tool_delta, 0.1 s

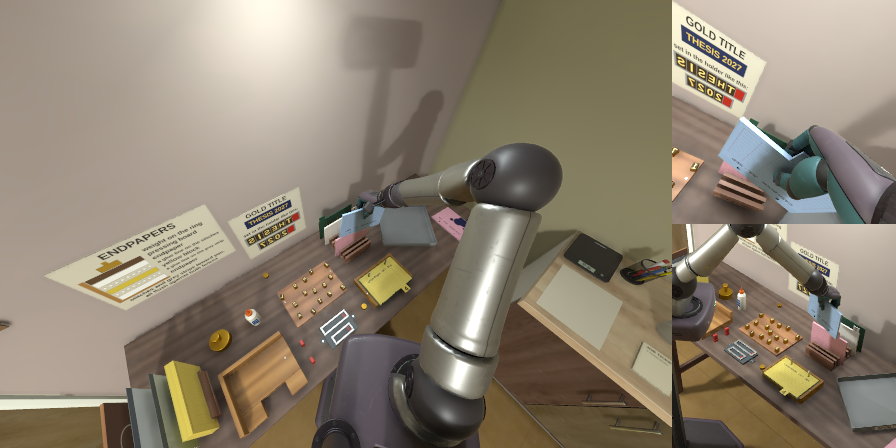R 106 661 560, -11 99 -1, -53 -5 85, 2, tips 16 38 124, 22 56 125, 4 55 125, -12 54 122, -27 53 109. Base. Camera 974, 0 79 61, 100 0 0

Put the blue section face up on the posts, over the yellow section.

R495480509507521526498t501521492i498489496m500495497r500498499l500500500
